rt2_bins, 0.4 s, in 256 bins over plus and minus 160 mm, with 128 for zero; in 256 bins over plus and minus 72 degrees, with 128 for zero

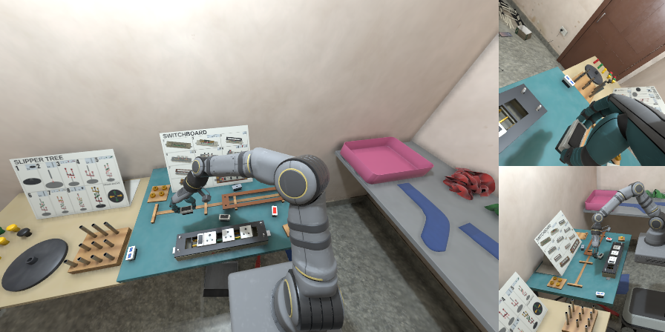R 400 322 139, 1 0 -100, -5 100 -1, 41, tips 13 13 105, 18 66 105, 3 67 105. Base. Head -10 44. Camera 21 145 694, 71 -12 -69, -17 -98 0

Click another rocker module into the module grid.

0 100 93 118 128 128 189 173 128 128 128 128 128 128 128 128 128 128 128 128 128 128
